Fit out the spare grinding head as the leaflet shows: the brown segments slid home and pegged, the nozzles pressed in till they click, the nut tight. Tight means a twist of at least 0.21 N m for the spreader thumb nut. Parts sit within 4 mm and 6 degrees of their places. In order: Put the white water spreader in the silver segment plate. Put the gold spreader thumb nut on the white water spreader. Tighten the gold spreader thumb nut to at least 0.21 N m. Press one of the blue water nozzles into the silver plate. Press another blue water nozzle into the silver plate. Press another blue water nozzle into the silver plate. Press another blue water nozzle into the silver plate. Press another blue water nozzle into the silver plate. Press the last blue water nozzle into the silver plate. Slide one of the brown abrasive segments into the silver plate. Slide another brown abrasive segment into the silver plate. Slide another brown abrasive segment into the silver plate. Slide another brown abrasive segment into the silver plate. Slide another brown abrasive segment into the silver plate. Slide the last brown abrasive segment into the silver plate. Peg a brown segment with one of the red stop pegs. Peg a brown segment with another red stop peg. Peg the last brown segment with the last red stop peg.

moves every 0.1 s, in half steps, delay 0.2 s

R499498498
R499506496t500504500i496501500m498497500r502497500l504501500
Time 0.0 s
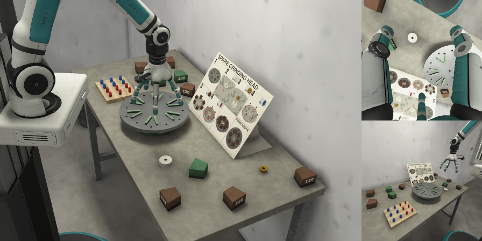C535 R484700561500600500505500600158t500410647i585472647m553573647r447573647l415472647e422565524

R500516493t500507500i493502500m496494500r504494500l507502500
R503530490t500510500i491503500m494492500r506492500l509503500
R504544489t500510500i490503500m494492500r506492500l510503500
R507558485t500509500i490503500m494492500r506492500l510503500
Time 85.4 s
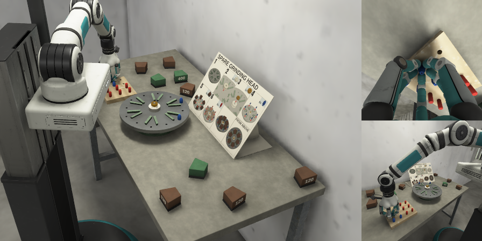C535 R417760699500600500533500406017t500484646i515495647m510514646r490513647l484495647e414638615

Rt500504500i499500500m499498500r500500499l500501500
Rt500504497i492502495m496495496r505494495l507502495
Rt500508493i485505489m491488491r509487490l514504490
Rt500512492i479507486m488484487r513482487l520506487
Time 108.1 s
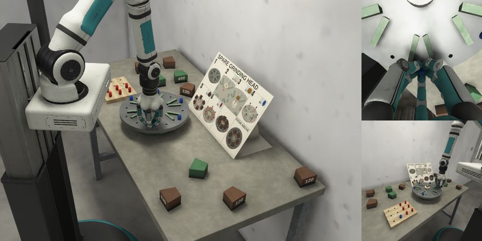C535 R475746585500600500552500415010t500487647i512496647m507511647r492510647l488496646e458585569

Rm488482487
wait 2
R499504498t500508496i490503494m493491494r507491494l509503495
R499500498t500501500i499500500m500499500r500499500l501500500
R499498498t500499500i501500500m501500500r500501500l499500500
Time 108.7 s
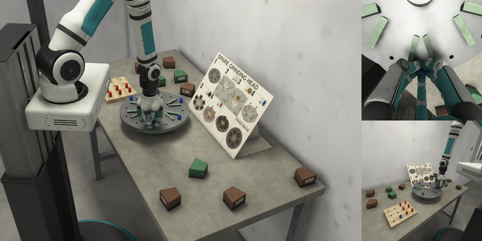C535 R475747585500600500552500415010t500487647i512496647m507511647r492510647l488496646e458585569

Rm501500500
R499496498t500499499i501500499m500500499r500500499l500500499
R499488498m501501499r500500499l499500499
R498468497t500495499i505498499m503504499r497504499l496498499
R492452503r497505499l494498500
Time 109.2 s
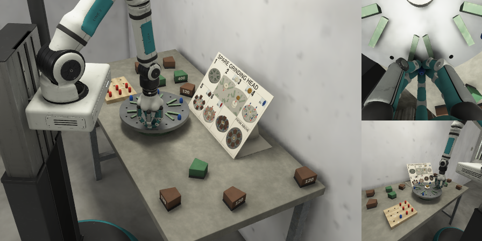C535 R475747585500600500552500415014t500485647i514496647m509512647r491512648l485495646e458585569

R467450527i504499500r498504500l496499501
R442460553m501501500r499501500l499500501
R423480574
R414498586
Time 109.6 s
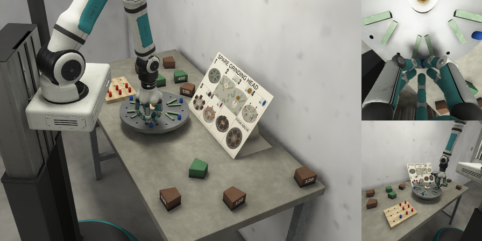C535 R473738588500600500552500415023t500481646i518494646m511516646r488516646l481494646e451579566

R413508591
R416514592
R420516594
R422516597
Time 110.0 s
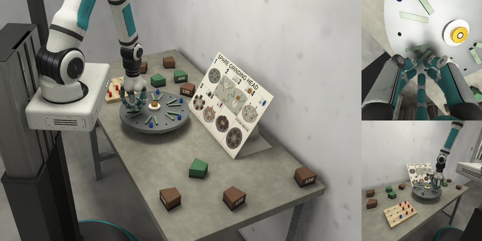C535 R453737608501600499552499415024t500480646i518494646m511516646r488516647l481494646e435580578

R426516599
R430516604
R434516606
R437516606
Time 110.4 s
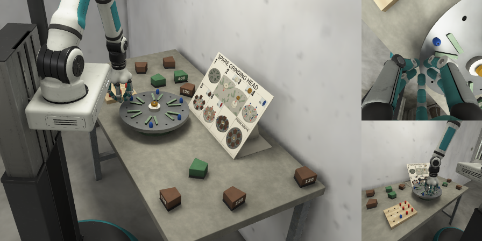C535 R439740627501600499552499415024t500480646i518494646m511516646r488516647l481494646e428585587

R440516607
R442516607
R448518608
R452520607
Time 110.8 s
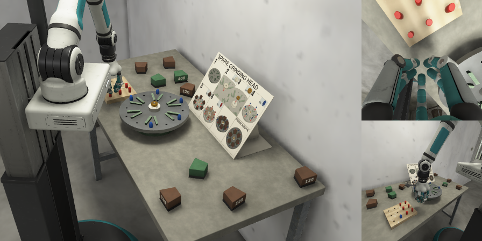C535 R425744651501600499552499415024t500480646i518494646m511516646r488516647l481494646e419595597

R458524598
R467530584
R478538558
R487542537
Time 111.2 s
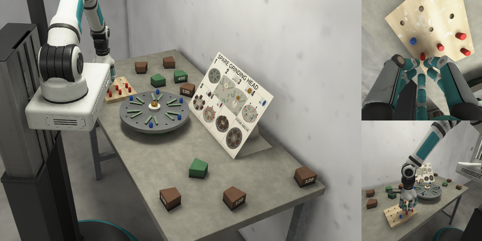C535 R414749674500600499552499415024t500480646i518494646m511516646r488516647l481494646e413609607

R495538516
R500530503
R500516497
hold
